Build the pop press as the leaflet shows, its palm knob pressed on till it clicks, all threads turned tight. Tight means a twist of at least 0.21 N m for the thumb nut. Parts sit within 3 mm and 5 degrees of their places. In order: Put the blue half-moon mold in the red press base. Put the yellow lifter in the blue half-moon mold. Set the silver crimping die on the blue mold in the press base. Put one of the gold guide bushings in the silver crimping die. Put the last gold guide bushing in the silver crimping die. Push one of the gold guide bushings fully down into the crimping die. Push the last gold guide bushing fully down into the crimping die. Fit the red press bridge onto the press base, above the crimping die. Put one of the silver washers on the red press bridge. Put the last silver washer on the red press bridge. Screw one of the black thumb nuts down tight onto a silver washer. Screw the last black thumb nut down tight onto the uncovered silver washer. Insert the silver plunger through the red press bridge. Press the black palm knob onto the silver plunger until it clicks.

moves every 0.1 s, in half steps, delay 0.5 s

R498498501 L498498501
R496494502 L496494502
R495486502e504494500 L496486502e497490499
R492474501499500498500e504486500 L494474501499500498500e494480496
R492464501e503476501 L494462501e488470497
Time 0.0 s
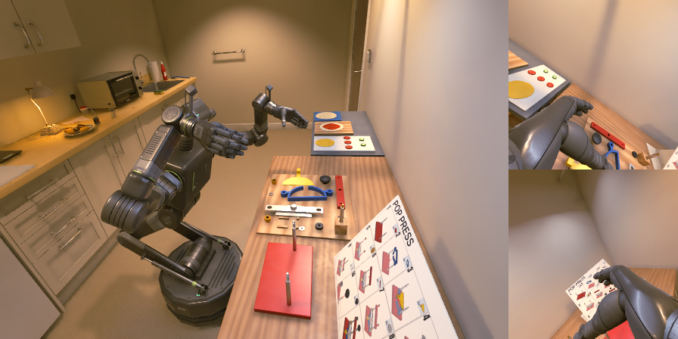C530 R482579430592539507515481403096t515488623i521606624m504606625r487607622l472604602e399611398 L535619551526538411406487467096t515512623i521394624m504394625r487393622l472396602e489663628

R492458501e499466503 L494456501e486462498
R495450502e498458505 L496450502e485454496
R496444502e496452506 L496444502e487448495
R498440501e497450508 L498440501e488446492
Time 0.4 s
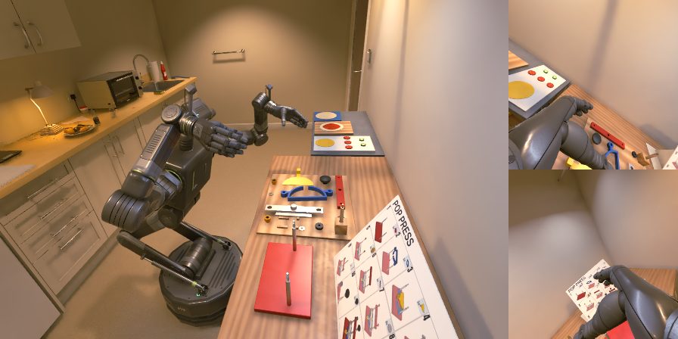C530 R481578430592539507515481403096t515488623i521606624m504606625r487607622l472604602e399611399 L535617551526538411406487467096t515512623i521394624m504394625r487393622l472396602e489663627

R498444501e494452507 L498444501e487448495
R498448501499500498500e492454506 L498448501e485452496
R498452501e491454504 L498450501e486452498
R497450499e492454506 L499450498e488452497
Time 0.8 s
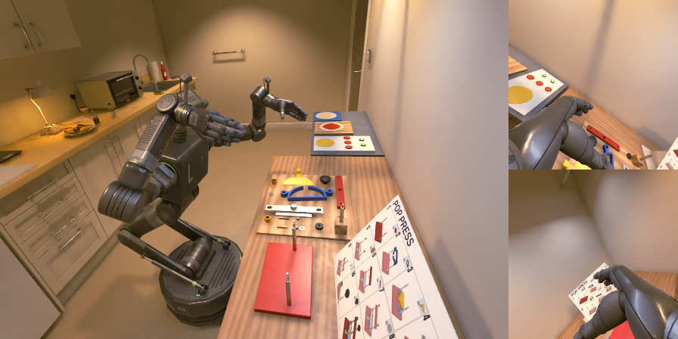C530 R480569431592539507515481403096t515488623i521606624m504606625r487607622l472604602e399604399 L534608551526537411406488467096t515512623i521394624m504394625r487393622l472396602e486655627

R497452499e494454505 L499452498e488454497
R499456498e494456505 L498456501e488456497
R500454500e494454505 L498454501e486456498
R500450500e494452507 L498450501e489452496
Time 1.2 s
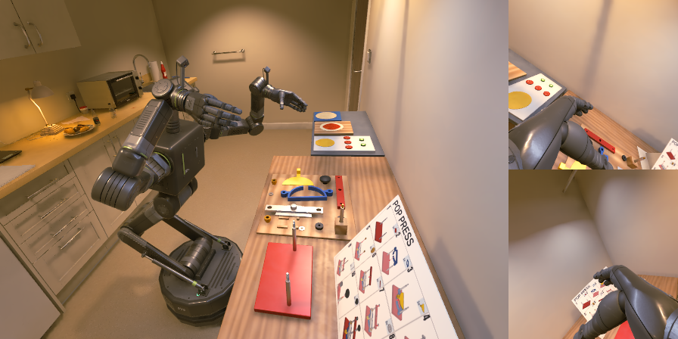C530 R480558431592538507515480403096t515488623i521606624m504606625r487607622l472604602e398594401 L534597551526537411406488467096t515512623i521394624m504394625r487393622l472396602e484644626

R498452501e496454506 L500452500e489454496
R498452501e496452506 L500450500e491452495
R498454501e495454504 L500456500e490456498
R500456500e495456504 L498458501e490458498
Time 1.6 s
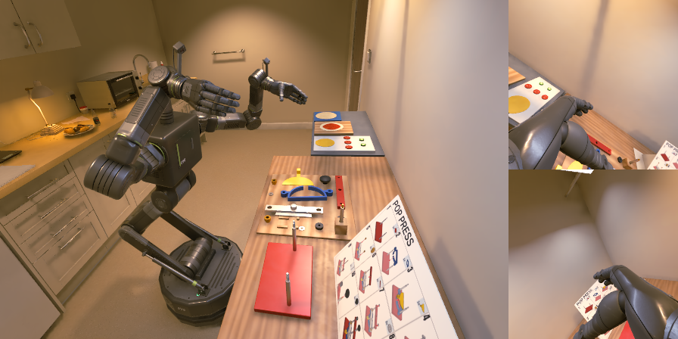C530 R480549430592538507515480403096t515488623i521606624m504606625r487607622l472604602e396585402 L534588551526538411406488467096t515512623i521394624m504394625r487393622l472396602e481635625

R500458500501500502500e497458503 L498458501e492458497
R500454500e498456505 L500452500e493456494
R500452500e500456504 L500452500e495454494
R500456500e499458503 L500456500e496456495
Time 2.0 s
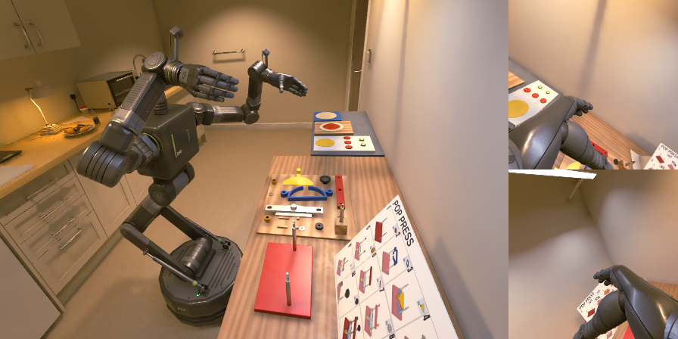C530 R480540430592538507515480403096t515488623i521606624m504606625r487607622l472604602e395576403 L534579551526537411406488467096t515512623i521394624m504394625r487393622l472396602e479626624

R500458500e499460503 L499458498e496458495
R500458500e498460501 L499458498e496460495
R499456498e501460502 L498456501e496458495
R499454498e501458502 L498454501e498458495
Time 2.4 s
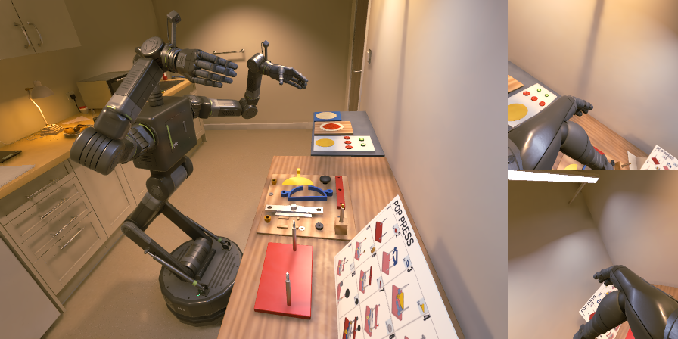C530 R481531430592539507515481403096t515488623i521606624m504606625r487607622l472604602e395568404 L535570551526538411406488467096t515512623i521394624m504394625r487393622l472396602e478617623

R500458500e503460501 L500458500e498460495
R498458501e503460501 L500458500e498460495
R498462501e502464499 L500462500501500502500e496462495
R498468501e502468499 L498468501e496468495
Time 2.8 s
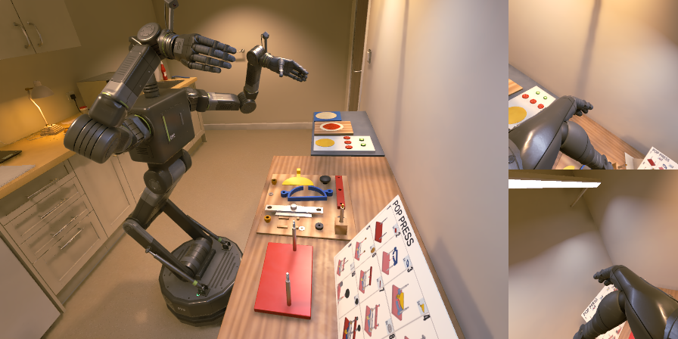C530 R481523430592539507515481403096t515488623i521606624m504606625r487607622l472604602e394560404 L535562551526538411406488467096t515512623i521394624m504394625r487393622l472396602e477609622

R500478500 L498478501e498482495
Le501494493
hold
hold
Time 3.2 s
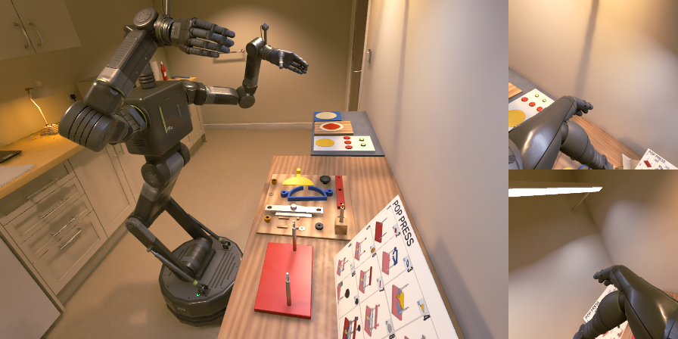C530 R481515430592539507515481403096t515488623i521606624m504606625r487607622l472604602e395552404 L535554551526538411406488467096t515512623i521394624m504394625r487393622l472396602e476601621

hold
hold
hold
B501499500
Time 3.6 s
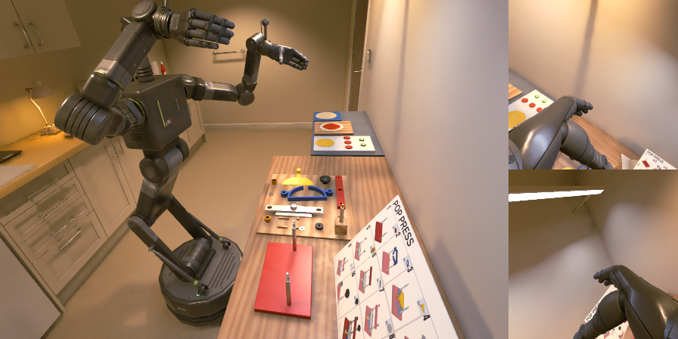C530 R482512430592539507515481403096t515488623i521606624m504606625r487607622l472604602e395547404 L535551551526538411406487467096t515512623i521394624m504394625r487393622l472396602e476596620

B504494498
B509487495
B515478492
B521469489
R502502486503500501500 L502498486 B526460486
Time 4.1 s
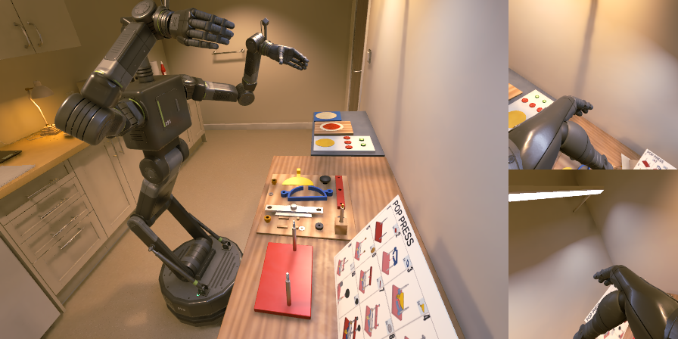C530 R482511430592539507515481403096t515488623i521606624m504606625r487607622l472604602e395547404 L535551551526538411406487467096t515512623i521394624m504394625r487393622l472396602e476596620

R503502488 B530454484
B534449482
B537445480
B539442479
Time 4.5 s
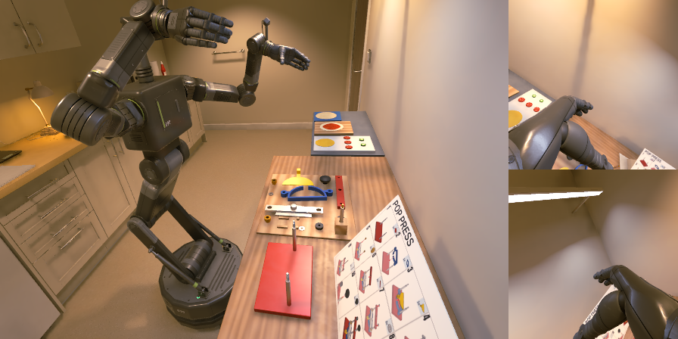C530 R482511425592539505514480403096t515488623i521606624m504606625r487607622l472604602e395547398 L537551545525538411406487468096t515512623i521394624m504394625r487393622l472396602e479596613

B539440479
B539440479
B538441479
B536445480
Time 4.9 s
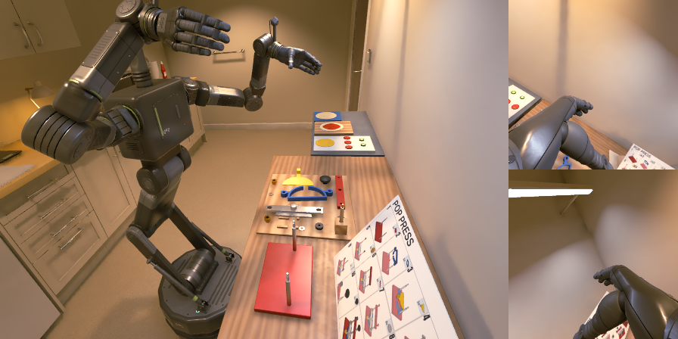C530 R483511398592539502510482402096t515488623i521606624m504606625r487607622l472604602e394547377 L543550515521538410405487473096t515512623i521394624m504394625r487393622l472396602e488596588

B534449482
B530455484
B526461486
B521469489
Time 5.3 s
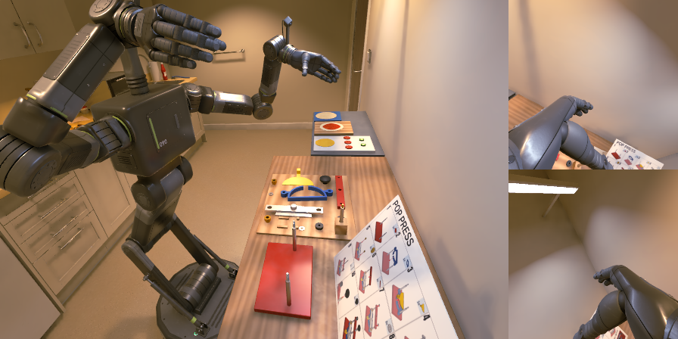C530 R483511365592539496504481402096t515488623i521606624m504606625r487607622l472604602e393547349 L550551478515538409403487478096t515512623i521394624m504394625r487393622l472396602e498596554

B515478492
B509486495
hold
hold
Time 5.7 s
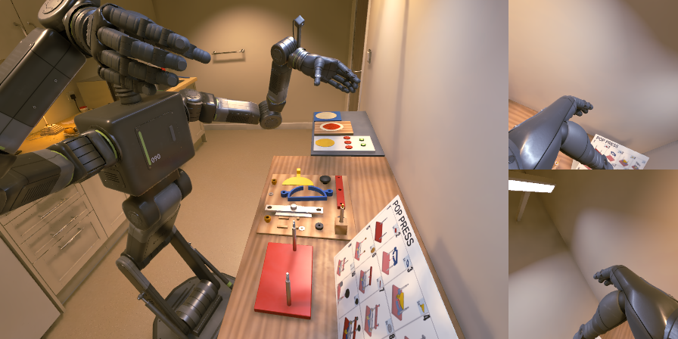C530 R480512337592539492499482402096t515488623i521606624m504606625r487607622l472604602e389547324 L552551447511538408402487483096t515512623i521394624m504394625r487393622l472396602e506596523

hold
hold
hold
hold
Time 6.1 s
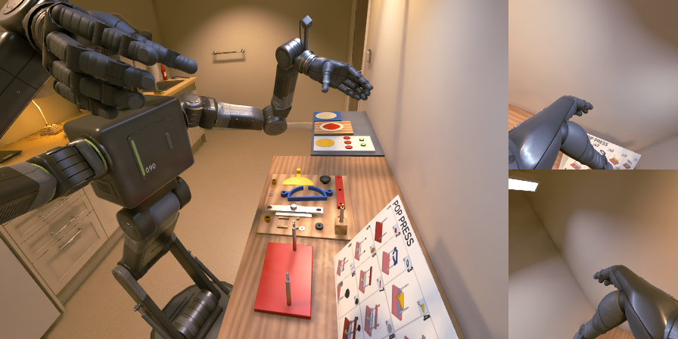C530 R478512319591539489496482402096t515488623i521606624m504606625r487607622l472604602e388547312 L554551427508539408402487486096t515512623i521394624m504394625r487393622l472396602e509596508

hold
hold
hold
hold
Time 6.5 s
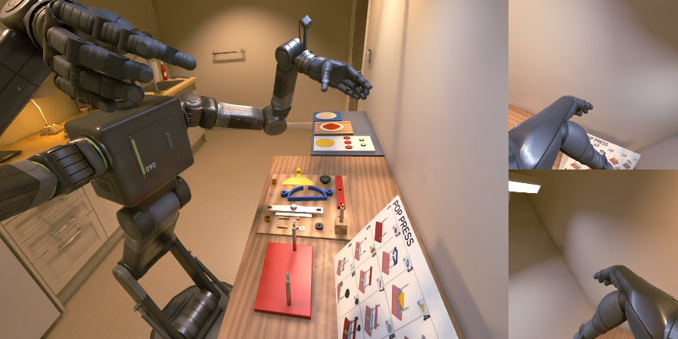C530 R477511321591539489496481402096t515488623i521606624m504606625r487607622l472604602e387547312 L553550429508538408402487486096t515512623i521394624m504394625r487393622l472396602e509596508

R498498501 E510507
E535524
E570547
E600568
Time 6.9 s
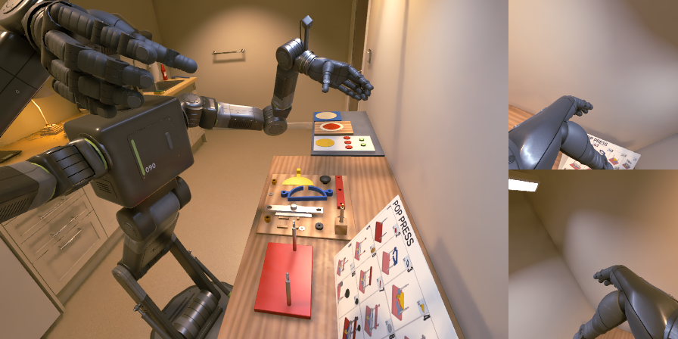C530 R478511320591539489496482402096t515488623i521606624m504606625r487607622l472604602e387547312 L554551428508538408402487486096t515512623i521394624m504394625r487393622l472396602e509596508

E617579
E613578
E591562
hold
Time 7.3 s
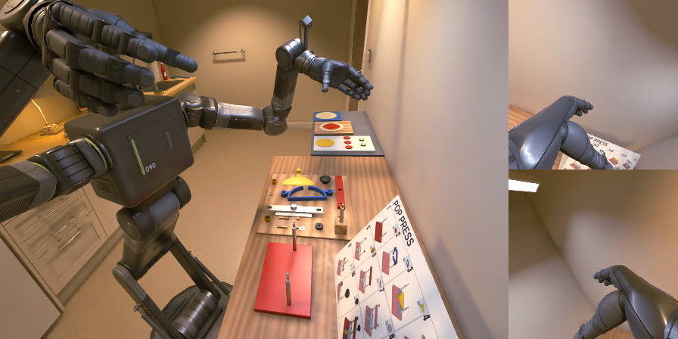C530 R478511320591539489496481402096t515488623i521606624m504606625r487607622l472604602e387547312 L554551428508538408402487486096t515512623i521394624m504394625r487393622l472396602e509596508

hold
L498498500
hold
hold
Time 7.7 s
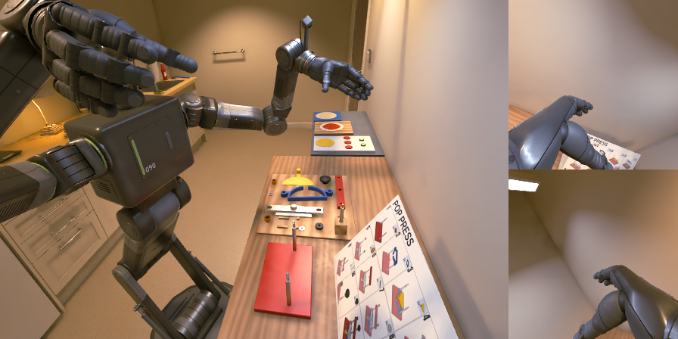C530 R478511320591539489496482402096t515488623i521606624m504606625r487607622l472604602e387547312 L554551428508538408402487486096t515512623i521394624m504394625r487393622l472396602e509596508

hold
hold
hold
Lr500504501
